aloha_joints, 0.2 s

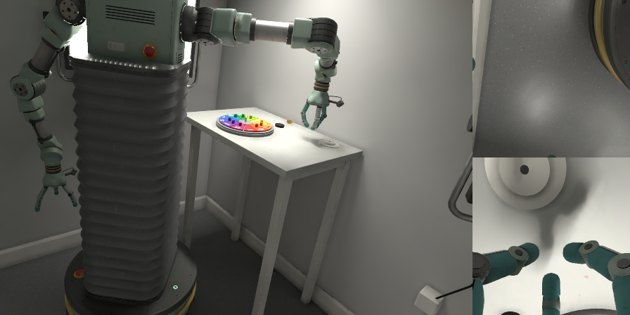R joints 66 103 -91 90 -106 77 22, 230 -671 928, 0 0 -100, -53 85 0, 27, tips 0 -22 146, 18 11 147, -19 11 146. L joints 7 41 -91 57 -163 19 -25, 107 387 456, 0 0 -100, 0 -100 0, 142, tips 0 82 147, 71 -41 147, -71 -41 147. Torso joints 434. Base. Camera -1107 -372 1288, 92 0 -38, 5 -99 13
[0.121, 0.719, -1.585, 0.995, -2.843, 0.337, -0.440, 1.00, 0.000, 0.082, 0.147, 0.071, -0.041, 0.147, -0.071, -0.041, 0.147, 1.144, 1.799, -1.594, 1.573, -1.842, 1.337, 0.389, 0.19, 0.000, -0.022, 0.146, 0.018, 0.011, 0.147, -0.019, 0.011, 0.146, 0.434, 0.000, 0.000, 0.000]

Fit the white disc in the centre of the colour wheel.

[0.121, 0.720, -1.586, 0.995, -2.843, 0.337, -0.441, 1.00, 0.000, 0.082, 0.147, 0.071, -0.041, 0.147, -0.071, -0.041, 0.147, 1.123, 1.748, -1.598, 1.306, -1.742, 1.347, 0.146, 0.19, 0.000, -0.021, 0.146, 0.019, 0.010, 0.146, -0.018, 0.011, 0.146, 0.434, 0.000, 0.000, 0.000]
